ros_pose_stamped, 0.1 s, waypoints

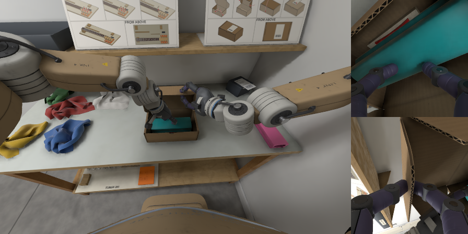R 475 -52 1026, 82 51 -28, -33 1 -95, 0, tips 0 -8 144, 0 5 145. L 462 9 875, 29 -26 -92, 57 82 -5, 30, tips 0 24 146, 0 -23 147. Base. Head -3 49. Camera 102 -6 1312, 66 -3 -75, -5 -100 0
right_pose: {position: {x: 0.4746, y: -0.0522, z: 1.0259}, orientation: {x: -0.661, y: 0.450, z: -0.245, w: 0.548}}
right_gripper: {position: 0.0000}
right_thumb: {thumb_x: 0.0000, thumb_y: -0.0080, thumb_z: 0.1444}
right_index: {index_x: 0.0000, index_y: 0.0053, index_z: 0.1446}
left_pose: {position: {x: 0.4619, y: 0.0090, z: 0.8755}, orientation: {x: 0.291, y: 0.936, z: -0.082, w: 0.180}}
left_gripper: {position: 0.0304}
left_thumb: {thumb_x: 0.0000, thumb_y: 0.0244, thumb_z: 0.1462}
left_index: {index_x: 0.0000, index_y: -0.0225, index_z: 0.1465}
base: {forward: 0.0000, left: 0.0000, turn_left: 0.000}
head: {pan: -0.051, tilt: 0.852}

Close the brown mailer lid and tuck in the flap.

right_pose: {position: {x: 0.4774, y: -0.0523, z: 1.0085}, orientation: {x: -0.652, y: 0.428, z: -0.271, w: 0.564}}
right_thumb: {thumb_x: 0.0000, thumb_y: 0.0125, thumb_z: 0.1336}
right_index: {index_x: 0.0000, index_y: -0.0199, index_z: 0.1299}
left_pose: {position: {x: 0.4621, y: 0.0109, z: 0.8701}, orientation: {x: 0.292, y: 0.937, z: -0.083, w: 0.175}}
left_gripper: {position: 0.0352}
left_thumb: {thumb_x: 0.0000, thumb_y: 0.0292, thumb_z: 0.1479}
left_index: {index_x: 0.0000, index_y: -0.0229, index_z: 0.1466}
base: {forward: 0.0000, left: -0.0002, turn_left: 0.000}
